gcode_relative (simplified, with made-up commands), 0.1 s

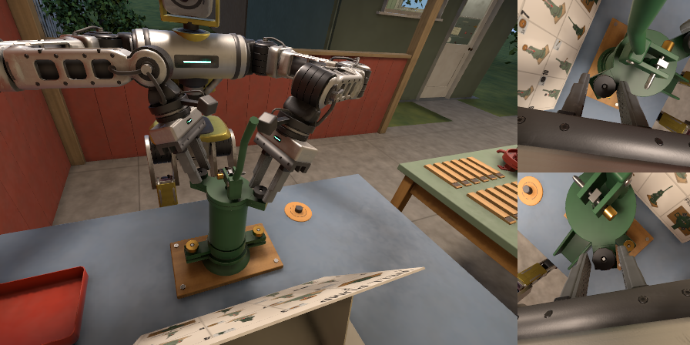R 418 -59 253, 21 31 -93, 83 -56 0, 38. L 505 45 254, 8 -37 -93, -98 -21 0, 38. Base. Camera 846 -137 570, -73 36 -58, 37 92 11

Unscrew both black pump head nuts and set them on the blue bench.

T1 G91 G1 X-0.6 Y0.3 Z-0.2 A0.0 B0.2 C-10.9 S37.6
T2 G91 G1 X0.5 Y0.8 Z0.2 A0.3 B-0.3 C-10.9 S38.1
